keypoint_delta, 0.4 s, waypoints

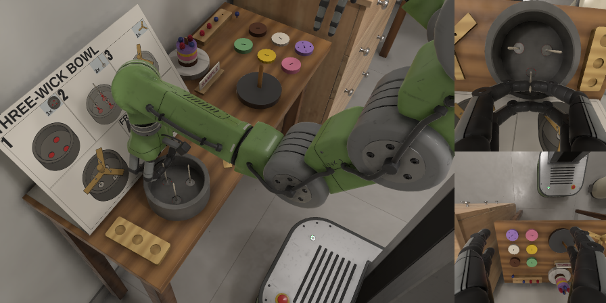R 272 576 819, 0 100 0, -51 0 -86, 126, tips 18 -74 147, 18 74 147, -18 74 147, -18 -74 147. L -144 729 466, 0 100 0, -48 0 -88, 0, tips 18 7 129, 18 -7 129, -18 -5 129, -18 5 129. Base. Camera 793, 1 82 57, 100 -1 0

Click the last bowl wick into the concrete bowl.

R498500500501500499501500499 L501498498502500500502500500t500492495i500515493m500513492r500488493 B500500500
